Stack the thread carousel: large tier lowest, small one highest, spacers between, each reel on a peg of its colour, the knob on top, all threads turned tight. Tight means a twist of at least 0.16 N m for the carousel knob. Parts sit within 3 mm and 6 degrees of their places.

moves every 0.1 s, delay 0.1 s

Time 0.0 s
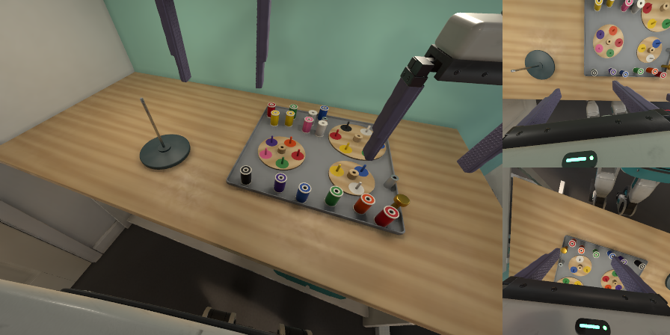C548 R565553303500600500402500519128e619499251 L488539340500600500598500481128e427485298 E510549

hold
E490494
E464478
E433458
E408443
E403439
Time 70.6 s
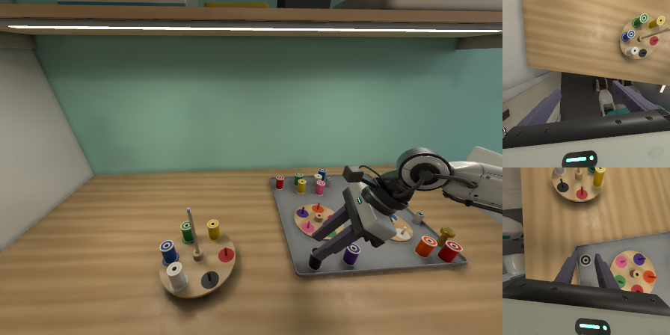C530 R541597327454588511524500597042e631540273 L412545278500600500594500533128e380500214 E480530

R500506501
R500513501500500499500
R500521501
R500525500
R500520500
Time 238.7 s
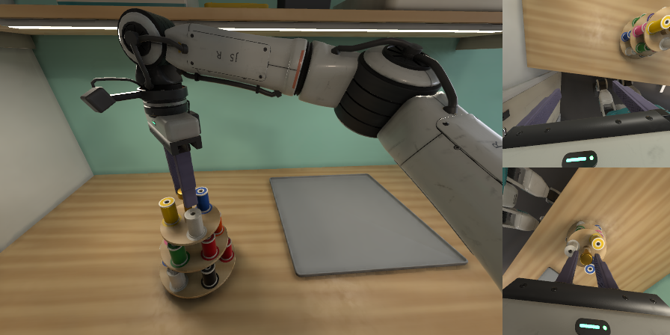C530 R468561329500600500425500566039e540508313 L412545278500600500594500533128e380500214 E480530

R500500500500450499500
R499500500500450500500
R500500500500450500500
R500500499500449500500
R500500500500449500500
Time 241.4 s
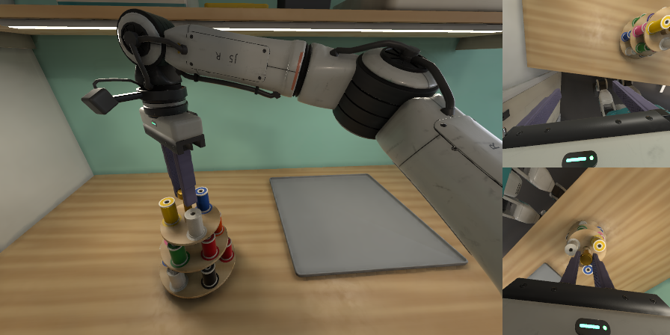C530 R468561329500600500453500588029e540507312 L412545278500600500594500533128e380500214 E480530

R501500500500550500500
R501500500500551500500e500491496
R500500500500551500500
R500500500500550500500
R501500500500550500500
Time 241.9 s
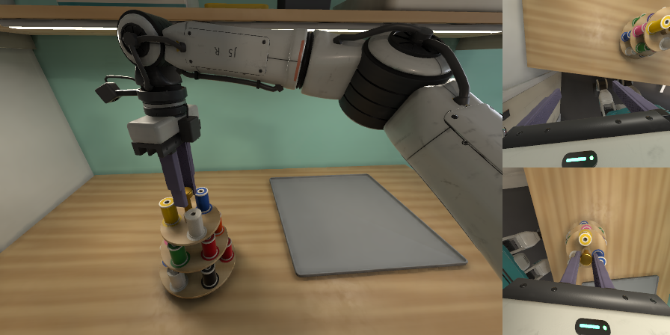C530 R468561329500600500538500593029e540503310 L412545278500600500594500533128e380500214 E480530

R501500500500551500500
R501500500500551500500e499489493
R500500500500550500500
R500500500500550500500
R500500500500550500500
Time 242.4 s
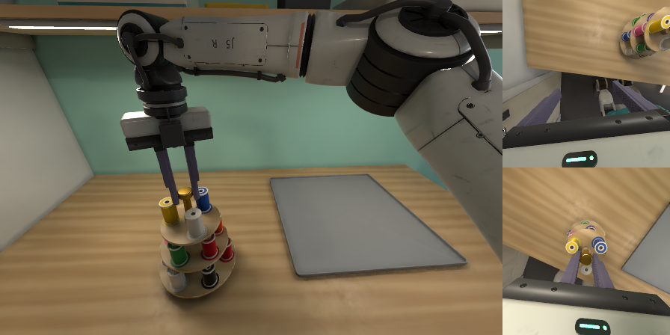C530 R468561329500600500598500521029e540499307 L412545278500600500594500533128e380500214 E480530

R500500500500550500500
R501500500500550500500
R500500500500551500500
R500500500500551500500
R500500500500550500500e497489490
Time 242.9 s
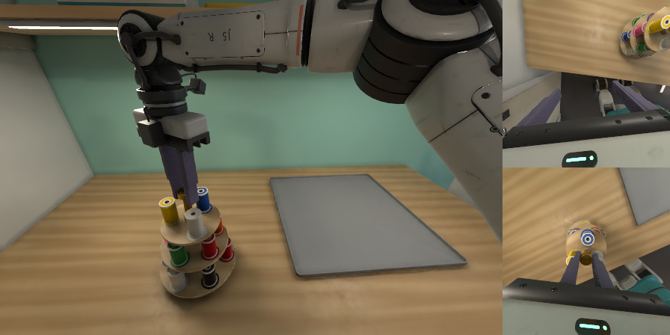C530 R468561329500600500572500431029e539494304 L412545278500600500594500533128e380500214 E480530

R500500500500548500500
R500499500501540500500
R500499500501528499510
R500499500500515500500
R500499500500505500500
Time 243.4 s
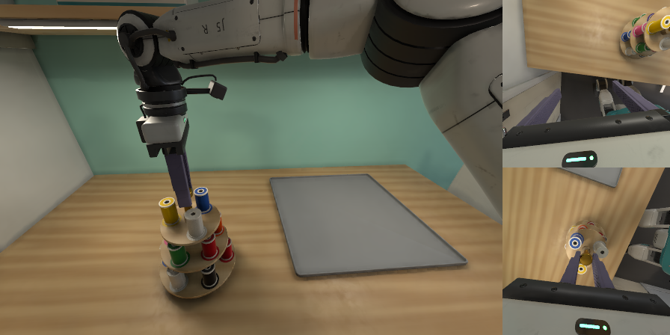C530 R468561329500600500516500401029e537491300 L412545278500600500594500533128e380500214 E480530

hold
hold
hold
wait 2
R500501500500489500500
R500501500500477500500
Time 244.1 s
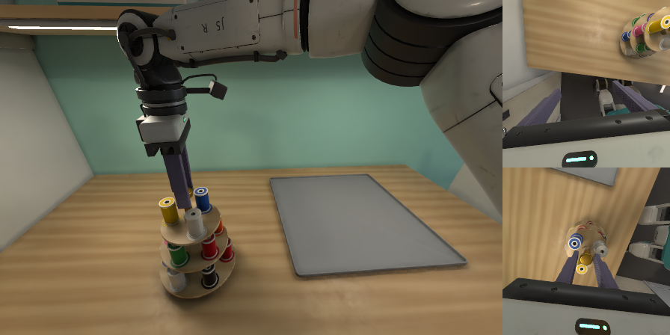C530 R468561329500600500518500402039e537491300 L412545278500600500594500533128e380500214 E480530

R500500500500465500500
R501500500500455500500
R501500500500450500500
R500500500500449500500
R500500500500450500500
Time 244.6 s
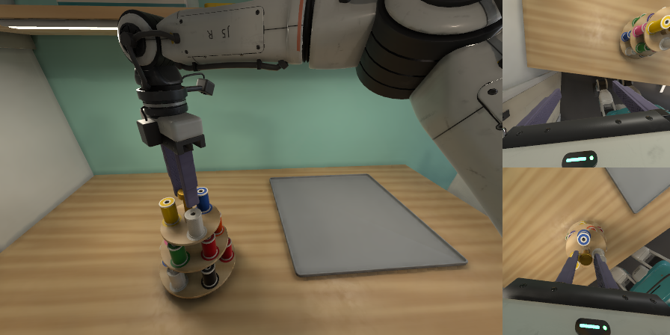C530 R468561329500600500583500443039e539496305 L412545278500600500594500533128e380500214 E480530

R500500500500450500500
R500500500500450500500e501506505
R499500500500450500500
R500500500500449500500
R500500500500449500500
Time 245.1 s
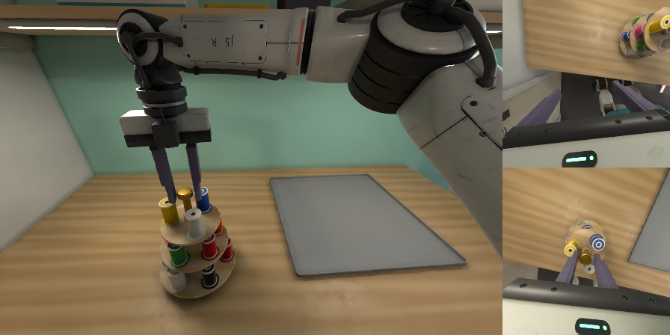C530 R468561329500600500593500536039e540500308 L412545278500600500594500533128e380500214 E480530

R500500500500450500500
R500500500500450500500
R500501500500450500500
R500500500500450500500
R500500500500450500500e500504502
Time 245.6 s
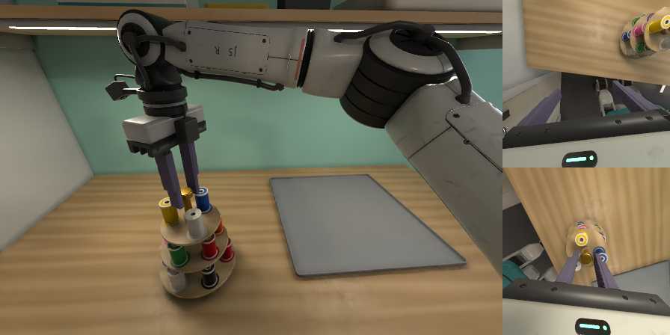C530 R468561329500600500523500597039e541505311 L412545278500600500594500533128e380500214 E480530

R500500500500450499500
R500500500500449499500
R500500500500449500500
R500500500500450500500
R500500500500450500500
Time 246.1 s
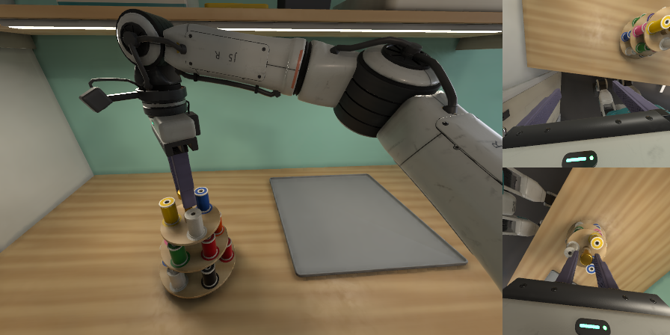C530 R468561329500600500432500573039e540508313 L412545278500600500594500533128e380500214 E480530

R500500500500450500500
R500500500500450499500
R500501500500449499500
R500500500500449500500e500502501
R500500500500450500500
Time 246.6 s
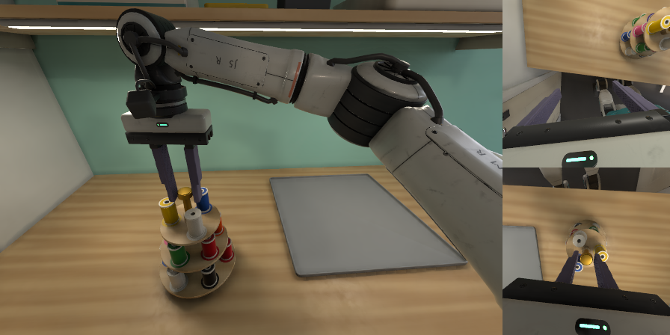C530 R468561329500600500401500485039e540512314 L412545278500600500594500533128e380500214 E480530

R500500500500452500500
R499501500500460499500
R500500500500472499481
R500500499500485500500
R500500500
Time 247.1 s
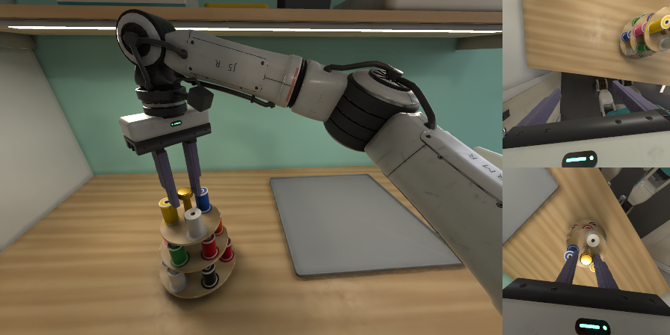C530 R468561329500600500436500423039e539514315 L412545278500600500594500533128e380500214 E480530

hold
hold
hold
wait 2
R500500500500511500500
R500500500500524500500
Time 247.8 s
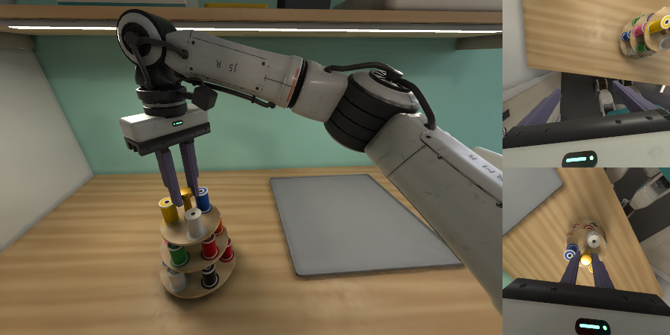C530 R468561329500600500432500427029e539513315 L412545278500600500594500533128e380500214 E480530

R500500500500536500500
R500500500500545500500
R500500500500549500500
R500500500500551500500
R500500500500551500500e502492497
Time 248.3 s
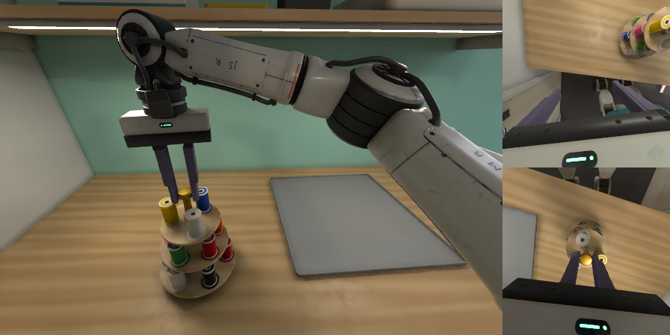C530 R468561329500600500400500502029e540511314 L412545278500600500594500533128e380500214 E480530

R500500500500550500500
R500500500500550500500
R500500500500550500500
R500500500500550500500
R501500500500551500500
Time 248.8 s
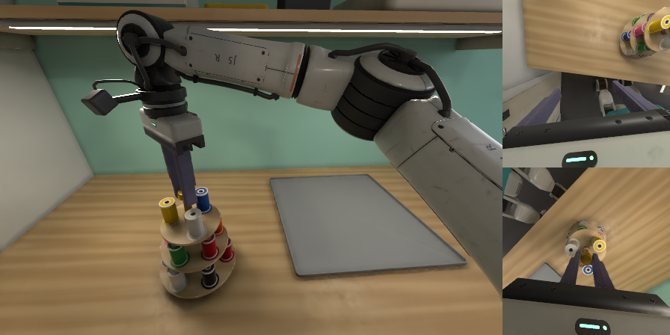C530 R468561329500600500445500583029e540508312 L412545278500600500594500533128e380500214 E480530

R501500500500551500500e503490495
R501499500500550500500
R501499500500550500500
R501499500500550500500
R501499500500551500500
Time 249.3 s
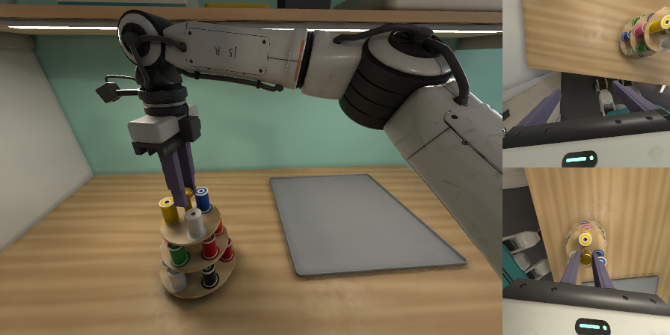C530 R468561329500600500538500593029e541503310 L412545278500600500594500533128e380500214 E480530

R501499500500551500500
R501499500500550500500
R501499500500550500500
R501499500500550500500
R501499500500550500500e498489492
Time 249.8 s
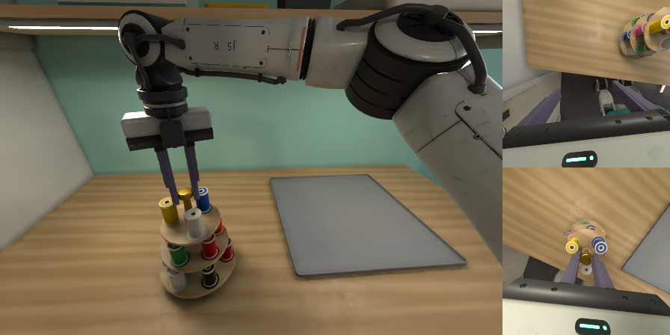C530 R468561329500600500598500521029e540500308 L412545278500600500594500533128e380500214 E480530

R500499500500551500500
R500499500500551500500
R500499500500550500500
R500499500500550500500
R500499500500550500500
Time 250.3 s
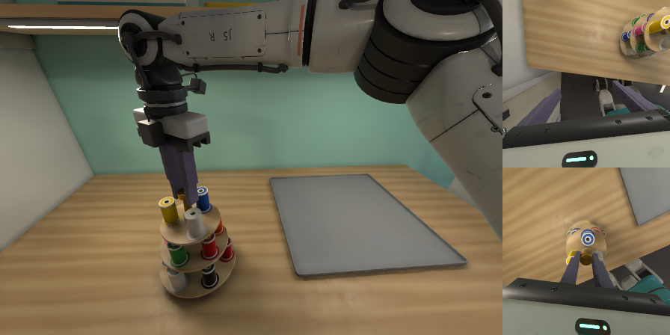C530 R468561329500600500572500431029e539494304 L412545278500600500594500533128e380500214 E480530

R500499500500549499500
R500499500500540499500
R500499500500528500510e497492493
R500499500500516500500
hold
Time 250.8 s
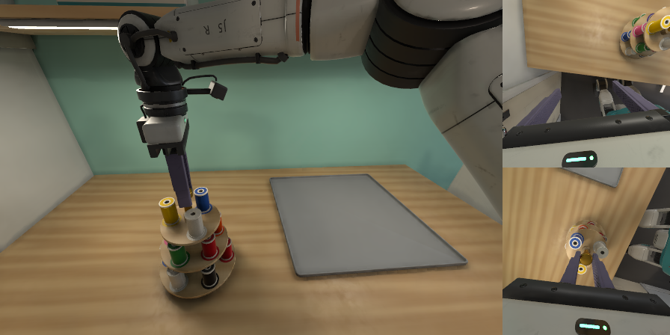C530 R468561329500600500517500401037e538491300 L412545278500600500594500533128e380500214 E480530

hold
hold
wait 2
R500500500500489500500
R500500500500476500500
R501500500500464500500
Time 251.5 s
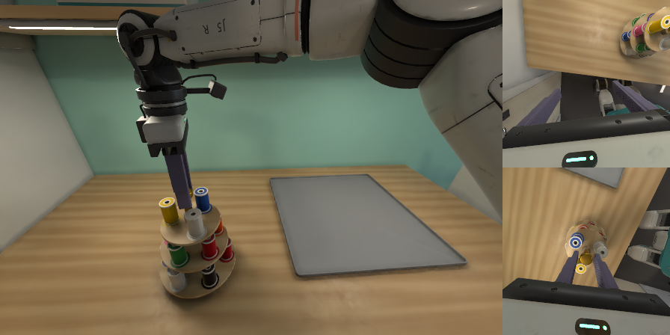C530 R468561329500600500533500406039e538492301 L412545278500600500594500533128e380500214 E480530

R501501500500454500500
R500500500500449500500
R500500500500448500500
R500500500500449500500
R500500500500449500500
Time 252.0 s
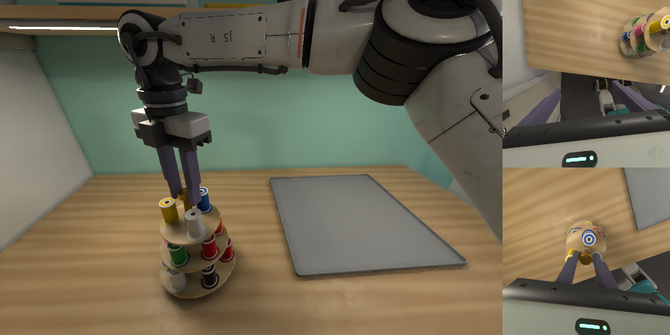C530 R468561329500600500596500472039e540497306 L412545278500600500594500533128e380500214 E480530

R500500500500449500500
R500500500500448500500e500506504
R500500500500448500500
R499500500500449500500
R500500500500449500500
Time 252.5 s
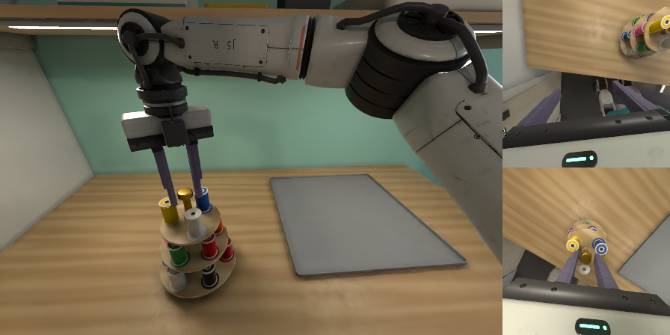C530 R468561329500600500576500565039e540501309 L412545278500600500594500533128e380500214 E480530

R500500500500450500500
R500500500500459500500
R500500500500471500481
R500501500500485500500
hold
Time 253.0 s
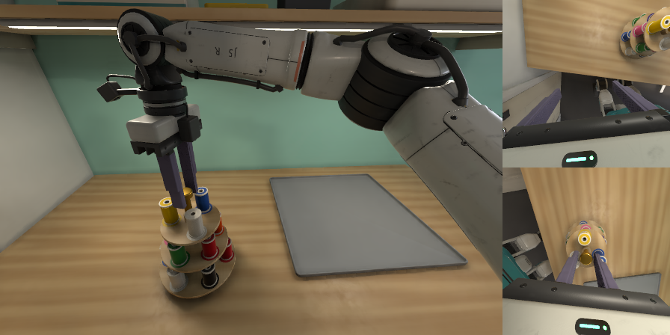C530 R468561329500600500520500598039e540505311 L412545278500600500594500533128e380500214 E480530

hold
hold
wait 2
R500500500500508500500
R500500500500517500500
R500500500500527500500
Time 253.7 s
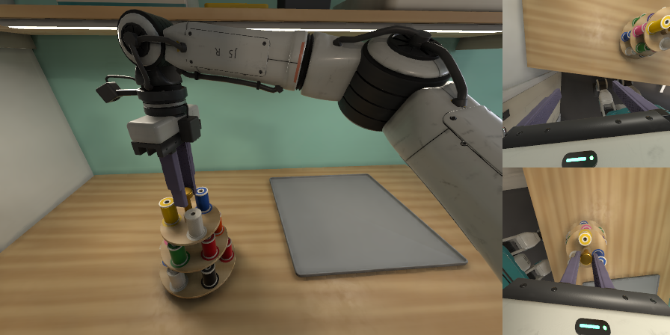C530 R468561329500600500527500596029e540504311 L412545278500600500594500533128e380500214 E480530

R500500500500532500500
R500500500500528500500e499493496
R500500500500521500500
R500499501500513500500
hold
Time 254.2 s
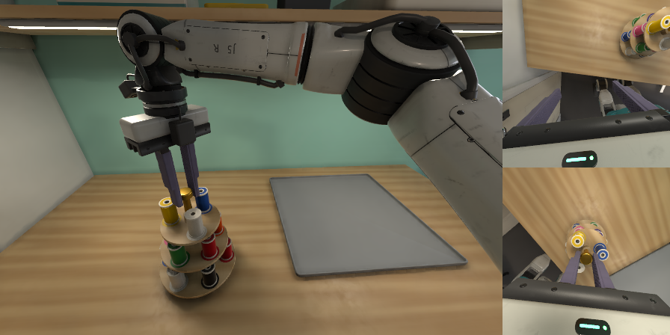C530 R468561329500600500567500574029e540502309 L412545278500600500594500533128e380500214 E480530

hold
R500500500501501500515
hold
hold
hold
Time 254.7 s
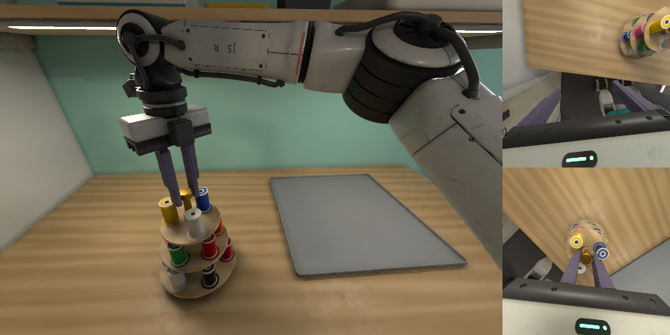C530 R468561329500600500568500573029e540502309 L412545278500600500594500533128e380500214 E480530

hold
hold
R500500500
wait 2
R500493500
R501484500
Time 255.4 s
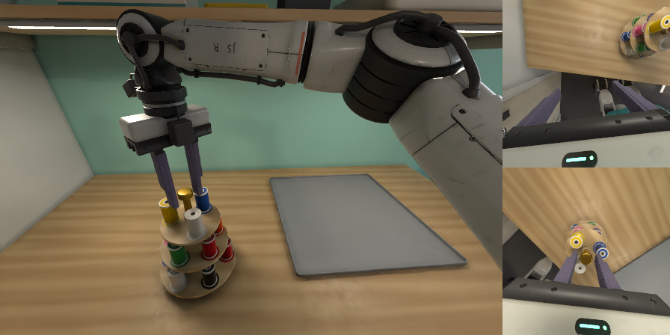C530 R468561329500600500569500573044e540501309 L412545278500600500594500533128e380500214 E480530

R508475498
R518471496
R534479492
R547489490
R553494489
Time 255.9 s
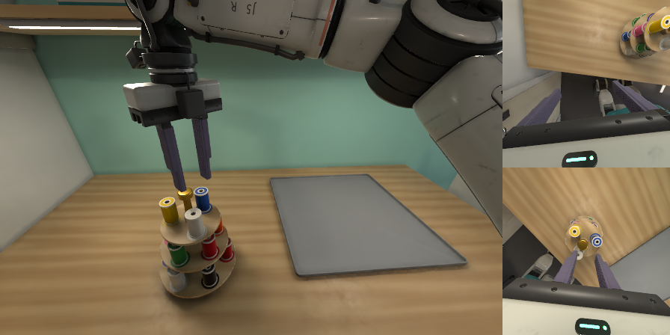C530 R479549327500600501569500573044e554496308 L412545278500600500594500533128e380500214 E480530

R553496488
R550497489e549499494
R545497490
R533498492
R520499495
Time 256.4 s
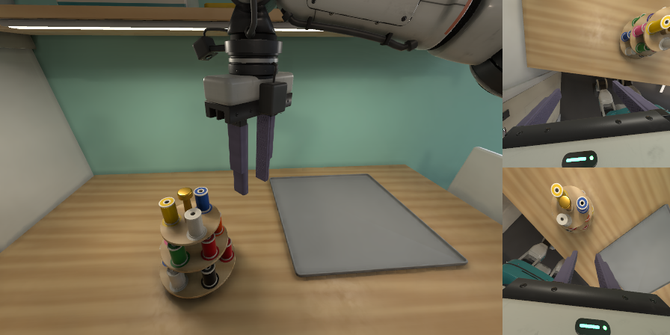C530 R506547321499600501569500573044e579496305 L412545278500600500594500533128e380500214 E480530

R509500498
R503500500
hold
hold
hold
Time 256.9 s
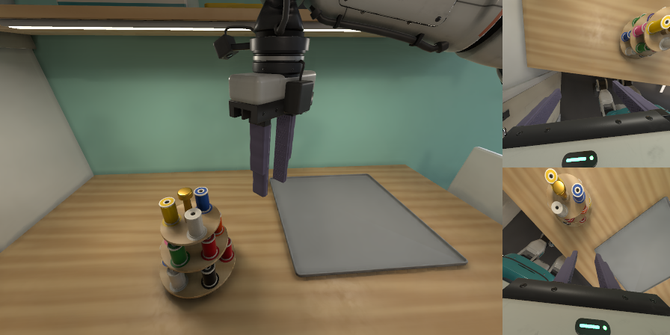C530 R510547320500600500569500573044e581497305 L412545278500600500594500533128e380500214 E480530

hold
hold
hold
hold
hold
